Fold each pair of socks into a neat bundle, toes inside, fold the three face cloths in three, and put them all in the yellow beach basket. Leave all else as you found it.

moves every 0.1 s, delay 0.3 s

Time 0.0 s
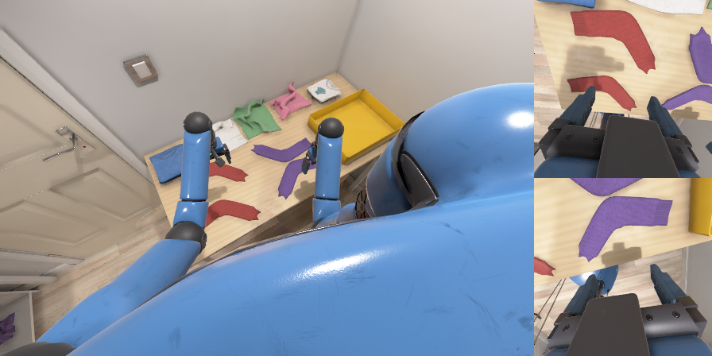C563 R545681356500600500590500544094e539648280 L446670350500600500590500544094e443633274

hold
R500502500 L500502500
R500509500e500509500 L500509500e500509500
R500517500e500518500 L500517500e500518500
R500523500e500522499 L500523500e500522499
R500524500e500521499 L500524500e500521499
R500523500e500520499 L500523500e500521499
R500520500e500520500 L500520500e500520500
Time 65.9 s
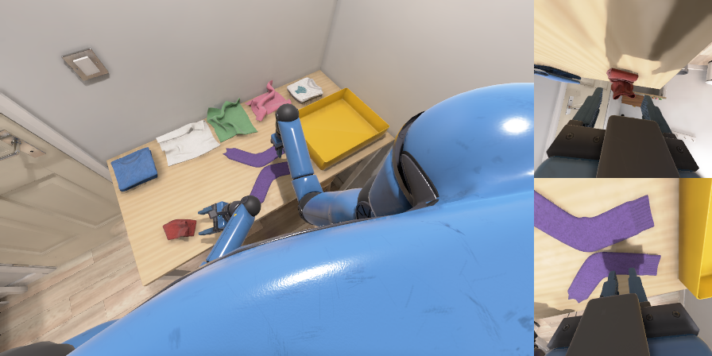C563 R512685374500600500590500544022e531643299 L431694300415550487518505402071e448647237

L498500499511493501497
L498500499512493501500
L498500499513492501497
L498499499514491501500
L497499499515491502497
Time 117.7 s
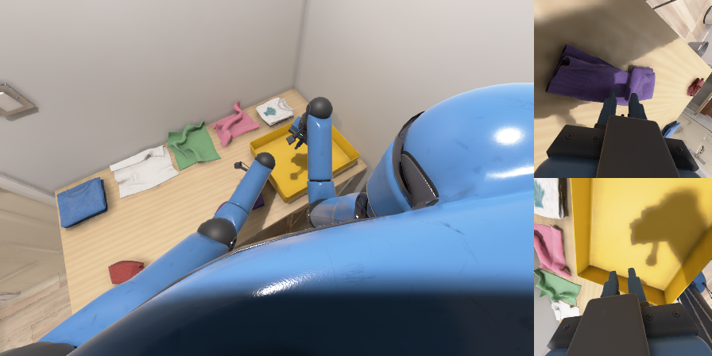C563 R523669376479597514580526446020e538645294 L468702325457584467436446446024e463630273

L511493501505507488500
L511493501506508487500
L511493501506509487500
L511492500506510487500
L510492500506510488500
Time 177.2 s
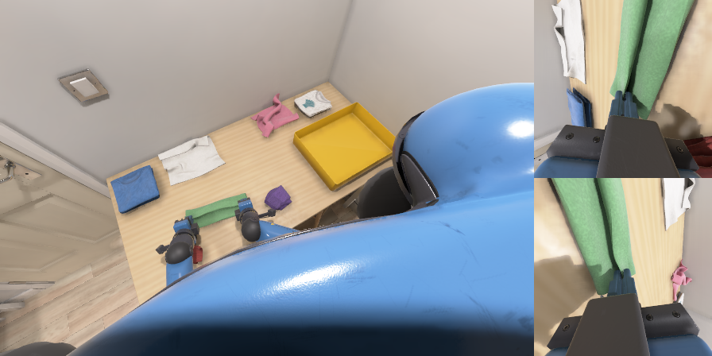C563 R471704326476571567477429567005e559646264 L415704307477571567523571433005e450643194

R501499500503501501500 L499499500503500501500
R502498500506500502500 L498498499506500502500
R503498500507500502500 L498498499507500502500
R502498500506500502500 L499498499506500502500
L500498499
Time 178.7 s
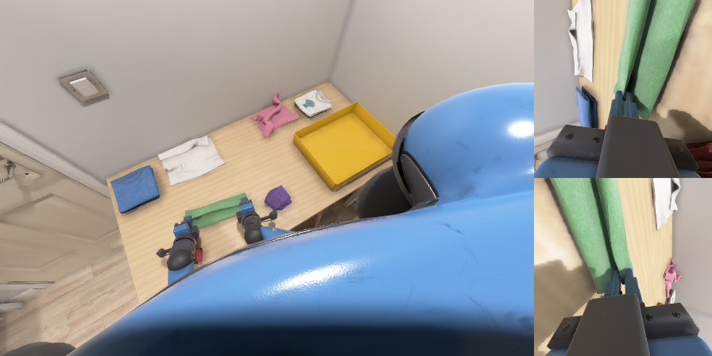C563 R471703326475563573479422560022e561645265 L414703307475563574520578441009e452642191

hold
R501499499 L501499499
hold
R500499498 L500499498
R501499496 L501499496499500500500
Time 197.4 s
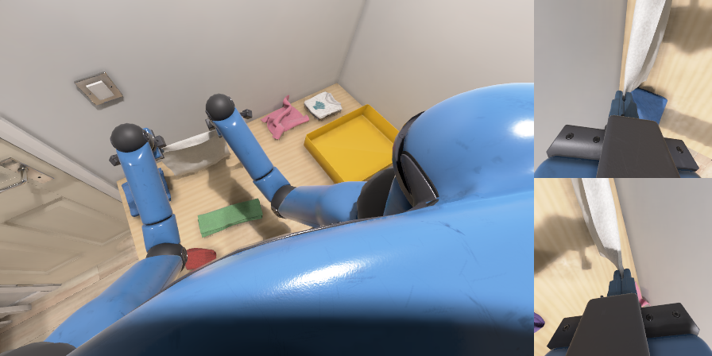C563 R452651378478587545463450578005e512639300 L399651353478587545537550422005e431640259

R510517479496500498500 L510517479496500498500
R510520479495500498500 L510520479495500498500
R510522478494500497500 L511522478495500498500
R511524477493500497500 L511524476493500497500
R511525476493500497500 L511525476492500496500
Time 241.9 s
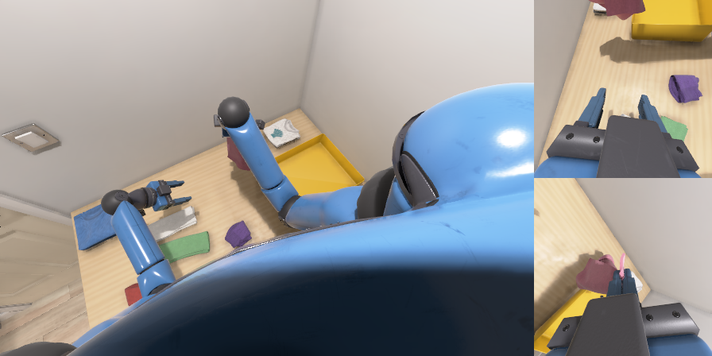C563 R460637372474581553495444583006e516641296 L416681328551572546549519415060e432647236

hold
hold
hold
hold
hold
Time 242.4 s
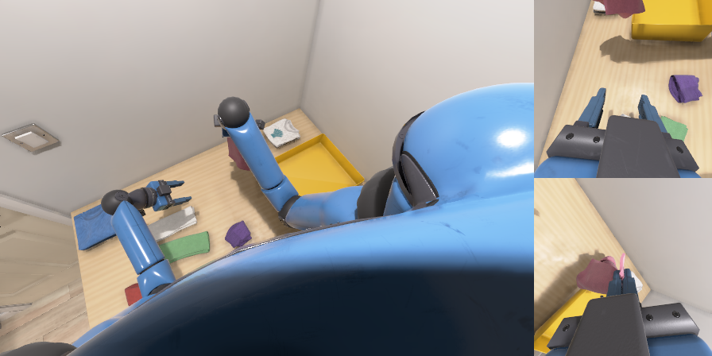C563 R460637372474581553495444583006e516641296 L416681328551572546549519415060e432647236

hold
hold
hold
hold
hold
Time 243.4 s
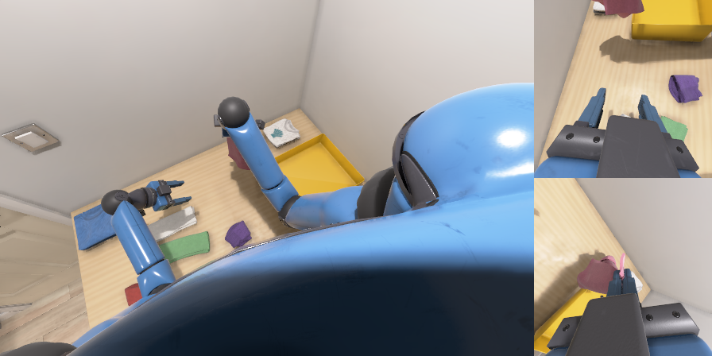C563 R460637372474581553495444583006e516641296 L416681328551572546549519415060e432647236

R502500496504489494500 L508498506501502494500
R502500495505487492500 L509498507501502493500
R502499495506485491500 L512499508502501491500
R503499494507483490500 L513499509502501490500
R503499493507482489500 L514498509502502490500
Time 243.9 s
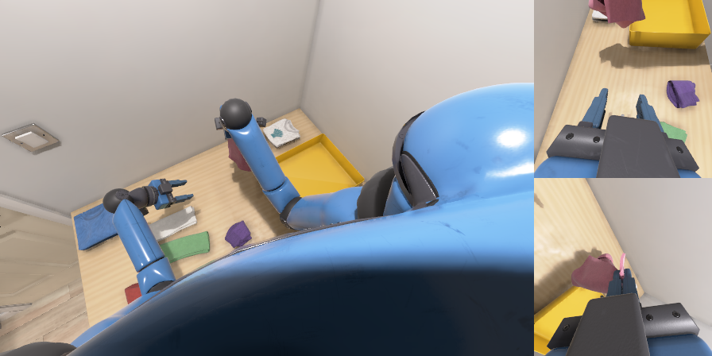C563 R461637371473580554474440576006e517642294 L420680331560566546549516414050e431646238

R503500493508481489500 L515497510503502489500
R503500493508480489500 L515498511503502488500
R504500493508480488500 L515498511503503488500
R504499493509480488500 L515498510503503489500
R503500493509481489500 L515498510502502489500
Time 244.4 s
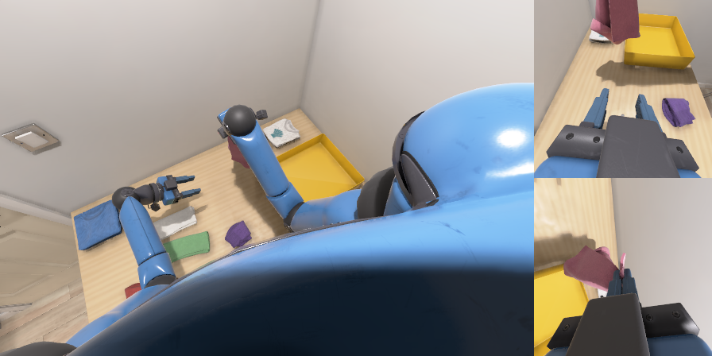C563 R462637367470578555441440554006e520644291 L427679336573551546548510413050e429645243

R503500494508483489500 L514498510502501490500
R503499494507484490500 L513498509503501491500
R502500495506486491500 L511498507502502492500
R502500496506488492500 L509499506501501493500
R501500497505491494500 L507499505501501494500
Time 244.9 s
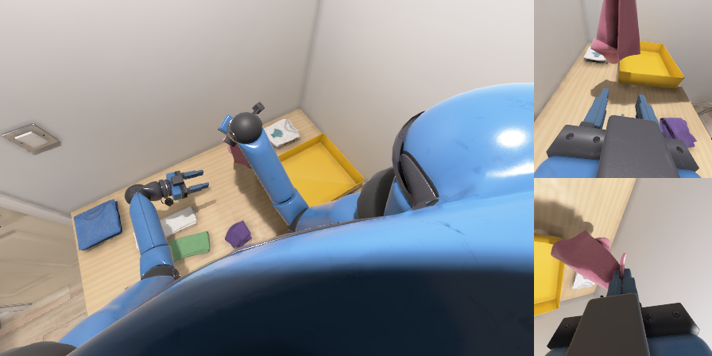C563 R464637363467576556415450517006e524645287 L436678342584531545546505411050e427643248

R501500497503494496500 L505499503501501496500
hold
R501499499501499500500 L501500501
hold
L500499500
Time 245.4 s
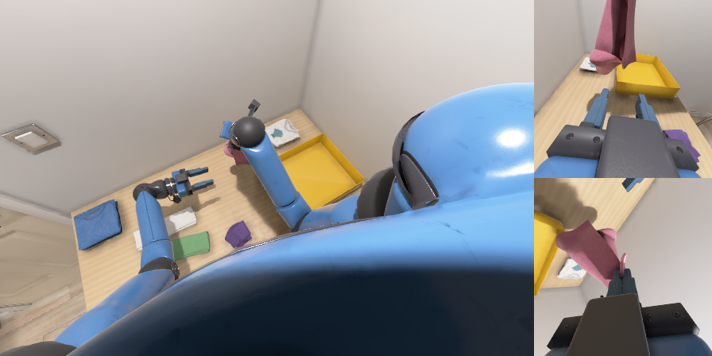C563 R465637362466575556410457503006e525646285 L439678344587524544545502411050e426642251

hold
hold
hold
hold
hold
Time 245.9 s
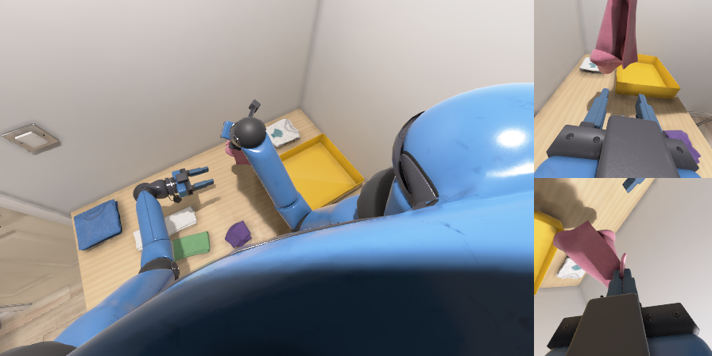C563 R465637362466575557410457503006e525646285 L439678344586524544545502411050e426642251

hold
hold
hold
hold
R500500500
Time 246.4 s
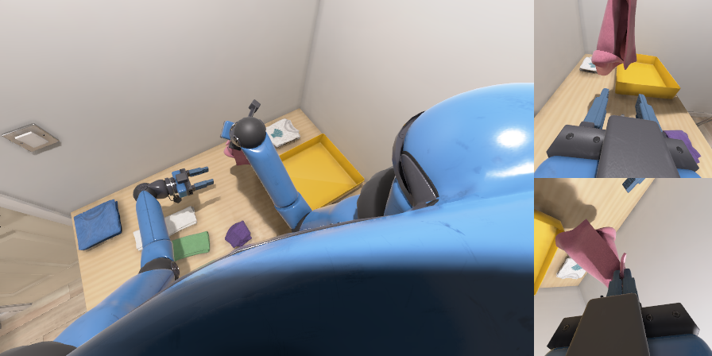C563 R465637362466575557410456503006e525646285 L439678344586524544545502411050e426642251

hold
hold
hold
hold
hold
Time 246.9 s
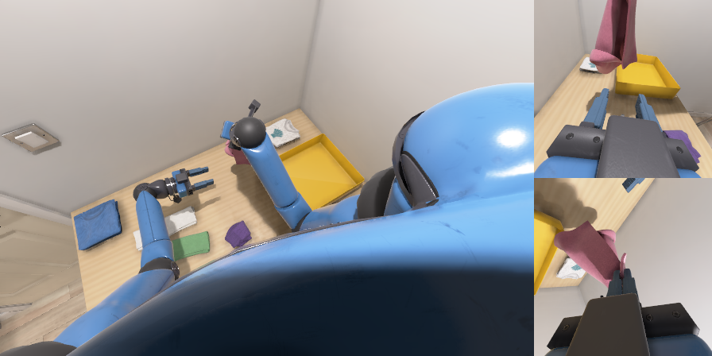C563 R465637362466575557410456503006e525646285 L439678344586524544545502411050e426642251

hold
hold
hold
hold
hold
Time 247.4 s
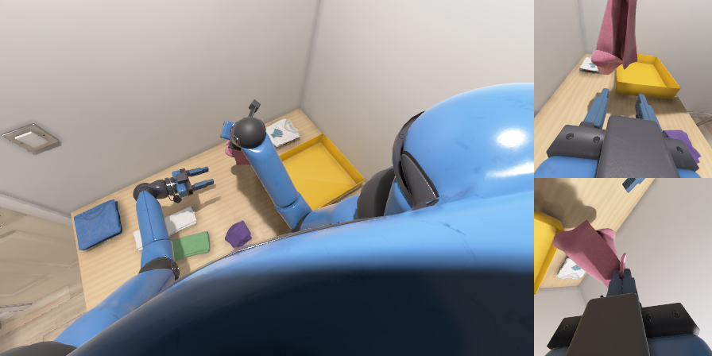C563 R465637362466575557410456503006e525646285 L439678344586524544545502411050e426642251

hold
hold
hold
hold
hold
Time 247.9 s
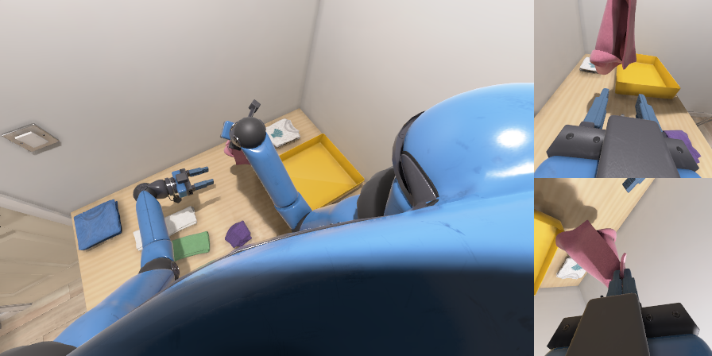C563 R465637362466575557410456503006e525646285 L439678344586524544545502411050e426642251

hold
hold
hold
L504499502500502499484
L509499504500503499500
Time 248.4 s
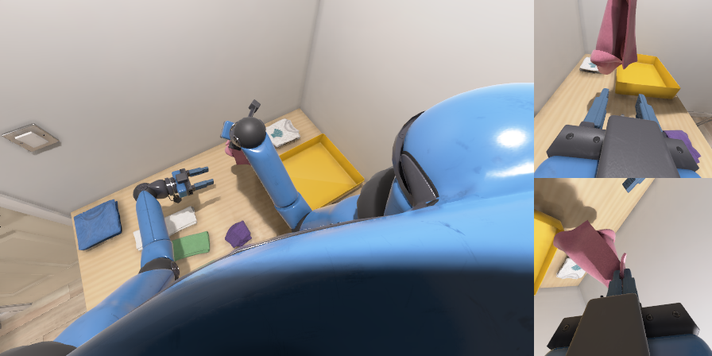C563 R465637362466575557410456503006e525646285 L439678344586524544545502411050e426642251

L513498507500505498500
L517498508500506497500
L519497510501507497500
L520498510501508497500
L520497510501508496500
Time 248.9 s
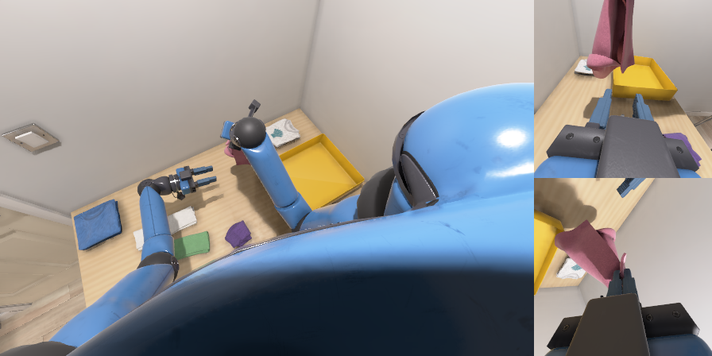C563 R465637362466575557410456503006e525646285 L446677348591521537537501407034e425640257

L520497510500507496500
L518497510500507496500
L516498508501506496500
L512499506501504497500
L508499504500503498500
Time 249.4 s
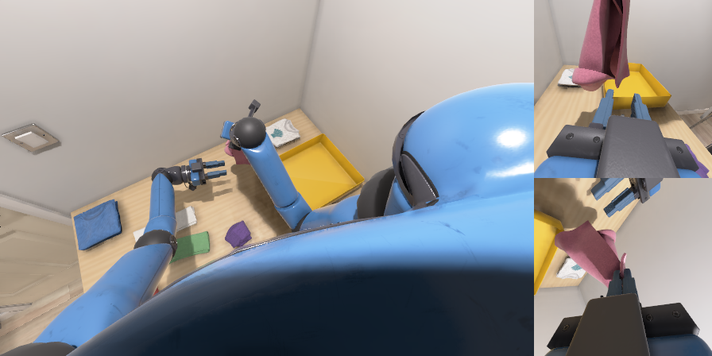C563 R465637362466575557410456503006e525646285 L455676353596514524525500403034e424632272

L504498502
hold
L500500500
hold
L500500500
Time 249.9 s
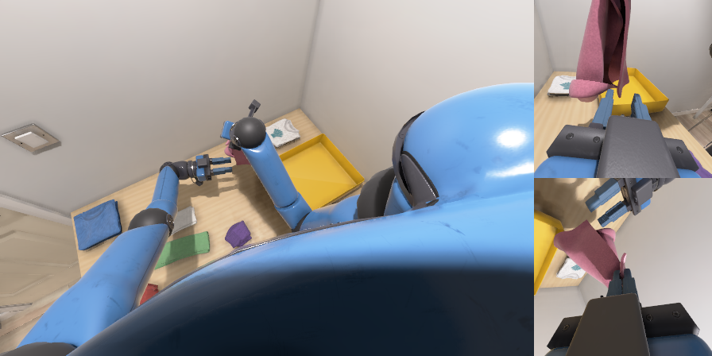C563 R465637362466575557410456503006e525646285 L459675355597510520520500402034e423626280

hold
hold
hold
hold
hold
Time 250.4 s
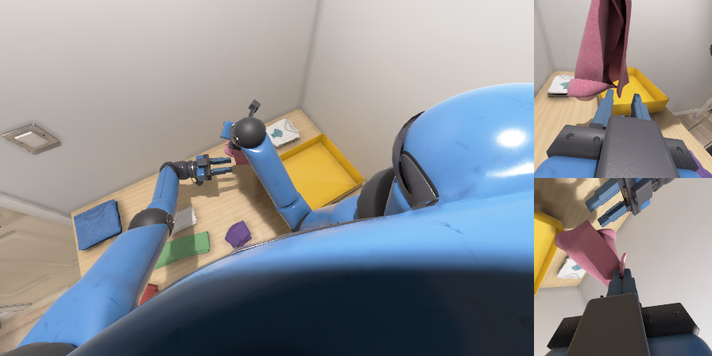C563 R465637362466575557410456503006e525646285 L459676355597510520520500402034e423625280

L504500500
L508500501500499500500
L511500503500498500500
L513500503500498500500
L514500503500498500500
L513500503501498500500
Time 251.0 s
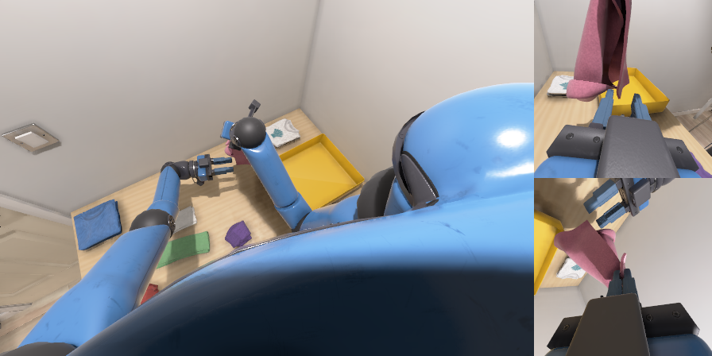C563 R465637362466575557410456503006e526646285 L462676356597510521521500402034e425627278

L511501502500498500500
L507501501500498500500
L504500501
hold
L500499500
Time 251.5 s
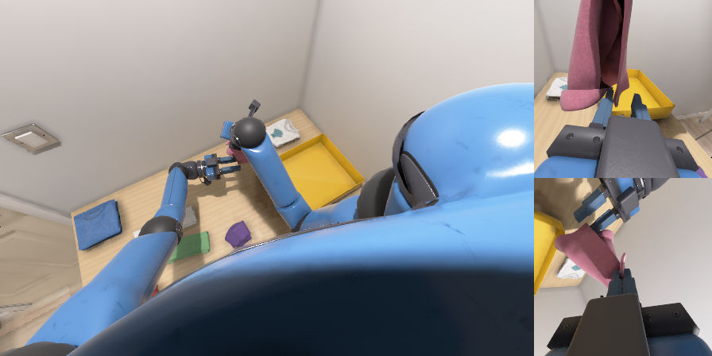C563 R465637362466575557410456503006e525646285 L468676357596510525525500403034e429630275

hold
hold
hold
hold
hold
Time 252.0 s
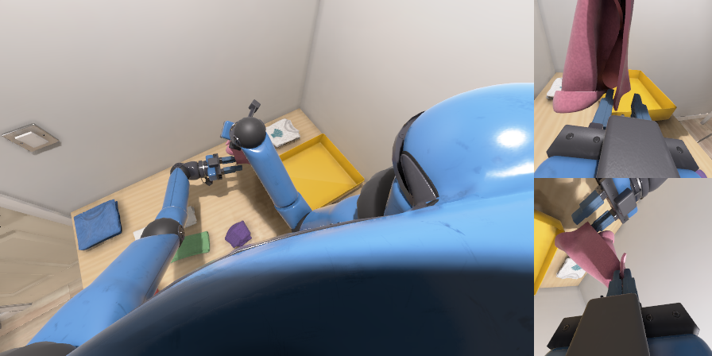C563 R465637362466575557410456503006e525646285 L469676358596510525525500403034e429631275

hold
L500500500500500500497
hold
hold
hold
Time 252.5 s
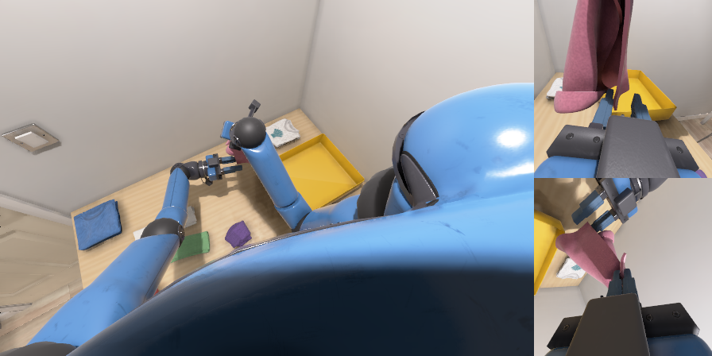C563 R465637362466575557410456503006e525646285 L469676358596510525525500403034e429630275

L500499499500500500497
hold
L500500500500500500497
hold
L500500500500500500497
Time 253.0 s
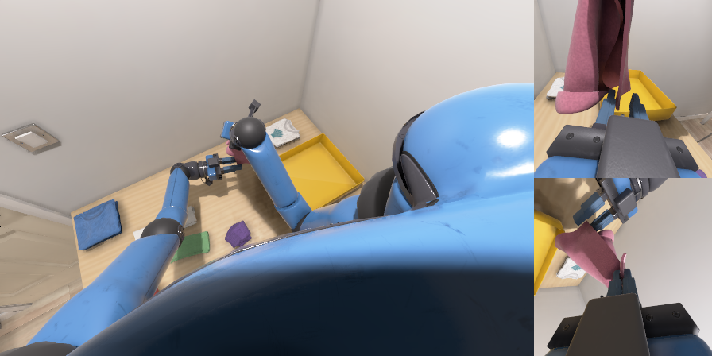C563 R465637362466575557410456503006e525646285 L469676357596510525525500403028e429631275

hold
L500500500500500500497
hold
L500499500500500500497
hold
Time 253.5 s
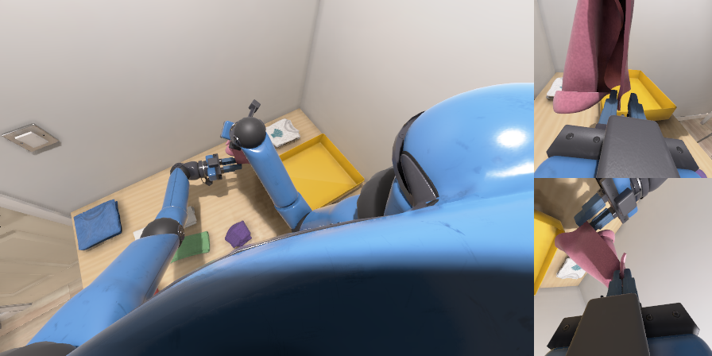C563 R465637362466575557410456503006e525646285 L469676358596510525525500403019e429630275

L501500499500500500497
hold
L500499500500500500497
hold
L500500500500500500497
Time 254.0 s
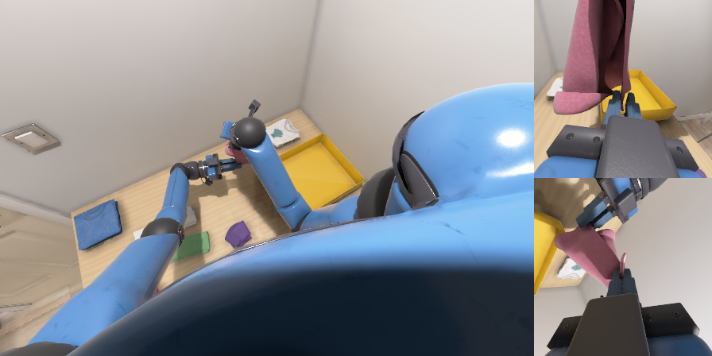C563 R465637362466575557410456503006e525646285 L469676357596510525525500403013e429631275

hold
L500500500500500500497
hold
hold
hold
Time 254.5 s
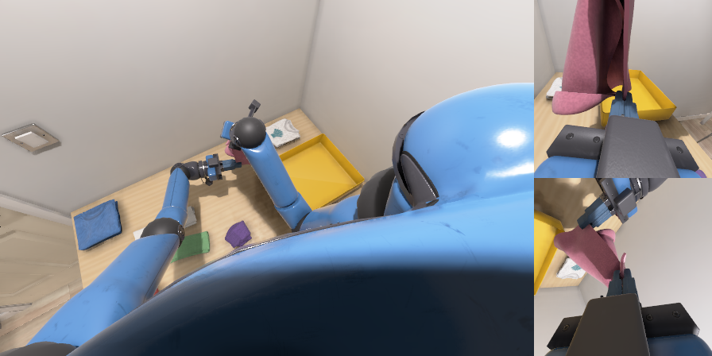C563 R465637362466575557410456503006e525646285 L469676358596510525525500403003e429630275

hold
L500499499500500500507
hold
hold
hold
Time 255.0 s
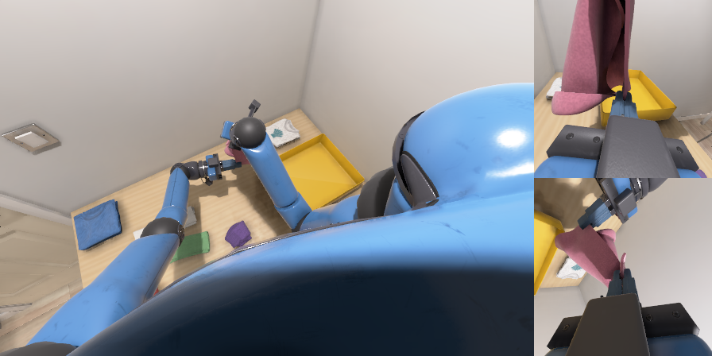C563 R465637362466575557410456503006e525646285 L469676358596510525525500403003e429631275

hold
hold
hold
hold
R500499500499502501500 L497500500500499502500
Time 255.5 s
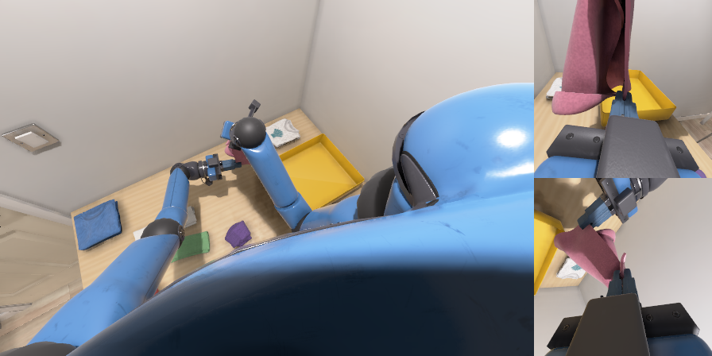C563 R465637362466575557410456503006e525646285 L469676357596510525525500403004e429631275

R499500501497504504500 L493499499501497505500
R498500501496507506500 L490498498501496508500
R498500501495509507500 L487498498500495509500
R498501501494511509500 L485497498501493510500
R498501503493513510500 L483497498501493512500
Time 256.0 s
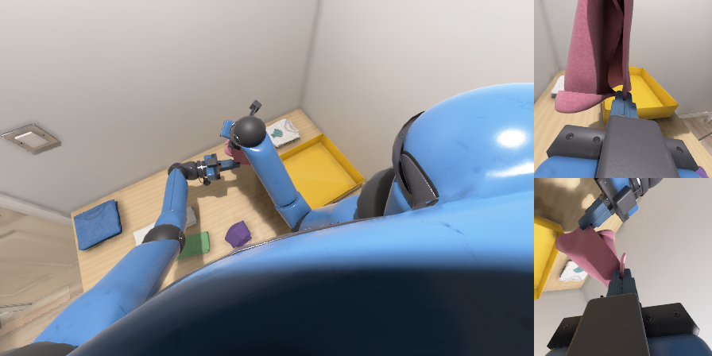C563 R464637363465575556414451513006e525646285 L465676357594519529529503404004e430635269

R497501503493514511500 L482497498501493513500
R497501503493514512500 L481496499501492513500
R497501503492515512500 L481495499500492513500
R497501504491515512500 L481495499500493513500
R496502504491516512500 L480495499500494513500
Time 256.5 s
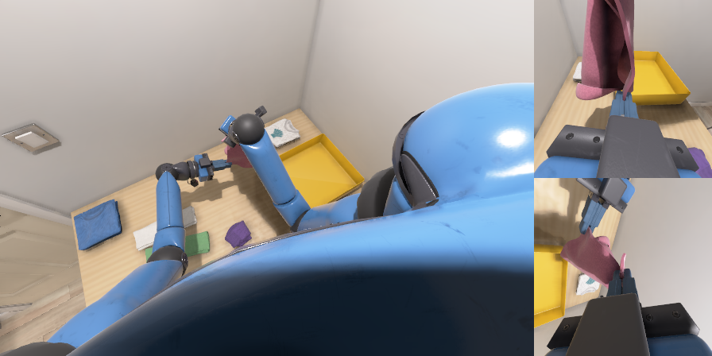C563 R463638364464575555430439537006e524645286 L456674356583537541540512409004e431641257

R495502504491517512500 L479494499499494513500
R494503505490518513500 L478492500498494514500
R493504506489519515500 L477491500498494516500
R493504506489520516500 L476490500497494516500
R493505506488521515500 L476488501497494516500
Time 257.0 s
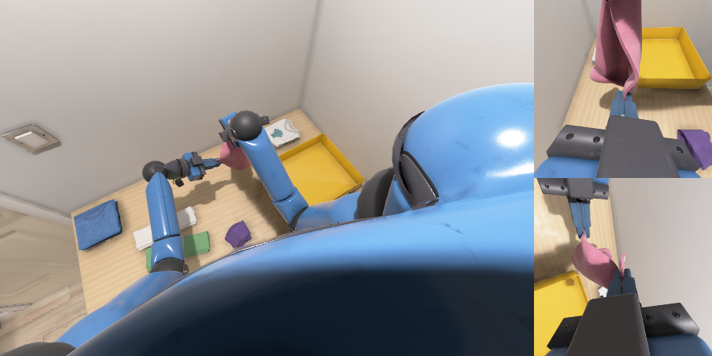C563 R460639367463577553462436566006e523645289 L445671356565558549546521414004e432643251

R492505506488521515500 L476487501497494517500
R492505506488521515500 L477488501498495516500
R493504506488520515500 L479489502499495515500
R493503505489519514500 L481489502499495514500
R494503505489519513500 L484489502499495513500
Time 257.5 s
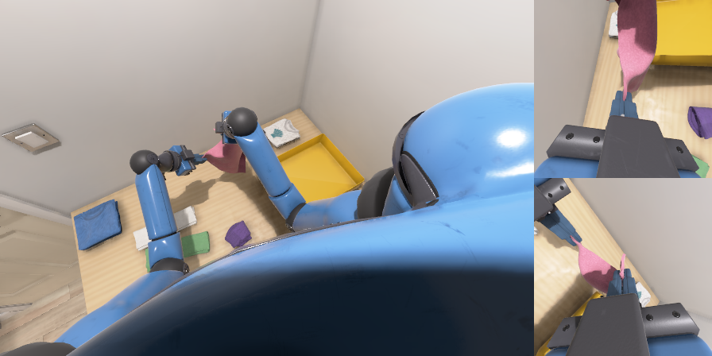C563 R456642370461577550510449586006e521644291 L431665356538576552547532418004e432643253

R495503505489518512500 L486490501499496513500
R495503504489518512500 L486489502500496513500
R494503504489519513500 L486489503500496513500
R494503504488519513500 L486489503500496513500
R495503504488518512500 L487490502500496512500
